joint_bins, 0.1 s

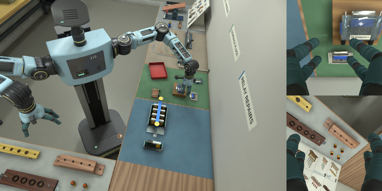R joints -6 124 24 119 -53 88 127, 369 -291 331, 0 0 -100, 0 100 0, 112, tips 19 -66 131, 19 66 131, -19 66 131, -19 -66 131. L joints 81 101 -97 95 -92 71 136, 344 577 84, 4 4 -100, -77 63 0, 50, tips 19 33 131, 19 -33 131, -19 -32 131, -19 32 131. Torso joints 741. Base. Camera 911 -114 1051, -53 32 -78, 47 88 4

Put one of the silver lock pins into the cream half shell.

128 128 128 128 128 128 128 255 128 128 128 128 128 128 128 128 128 128 128 128 125 136 128 150 120 127 144 113 128 128 128 128 128 128 128 128 128 128 128 128 128 128 128 128
